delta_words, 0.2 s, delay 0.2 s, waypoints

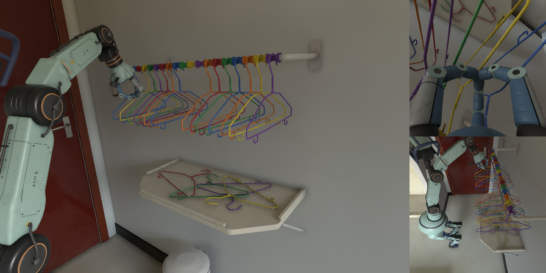R -281 99 1021, 31 87 40, -78 -1 63, 0, tips 0 -8 133, 5 6 133, -6 6 133. Base. Camera 490, -2 27 96, 100 7 0

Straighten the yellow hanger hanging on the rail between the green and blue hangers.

R left 1 down 1 away 1 tipaway 0 open 18t500489501i511503499m490504499 B500500500
